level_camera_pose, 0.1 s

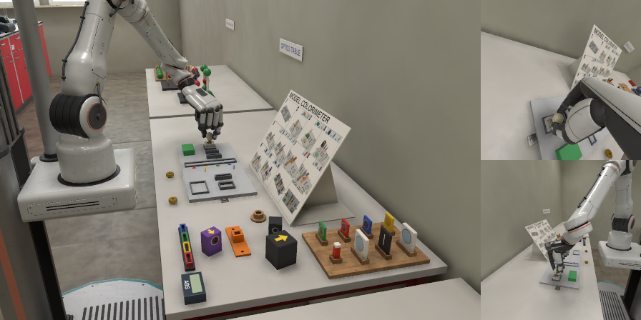R -122 522 1458, 0 100 0, 85 0 -52, 10, tips 22 44 176, 22 88 178, 9 63 89, -15 61 80, -31 59 72. Base. Camera 592, 0 40 92, 100 1 0
R469631614500600500585500448010t500500500i500500500m500500500r500500500l500500500 B500500500

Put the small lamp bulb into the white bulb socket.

R469632614500600500585500448000t501507498i501493498l501500500
